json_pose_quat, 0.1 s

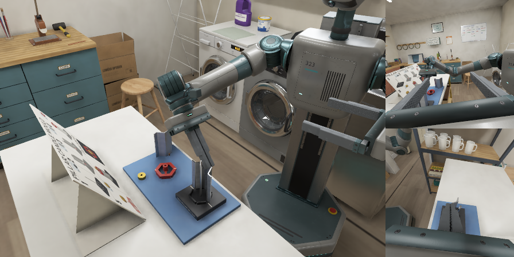R 698 -135 1010, 19 67 -72, 96 -27 0, 2. L 540 96 1188, -14 -99 -7, -99 14 5, 128. Base. Camera 1208 202 1567, -65 -50 -58, -61 80 -1
{"right": {"position": [0.698, -0.135, 1.010], "rotation": [0.225, -0.738, -0.561, -0.299], "gripper": 0.002}, "left": {"position": [0.540, 0.096, 1.188], "rotation": [0.527, 0.494, -0.540, 0.433], "gripper": 0.128}, "base": [0.000, 0.000, 0.000]}

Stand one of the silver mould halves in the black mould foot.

{"right": {"position": [0.698, -0.135, 1.003], "gripper": 0.000}}
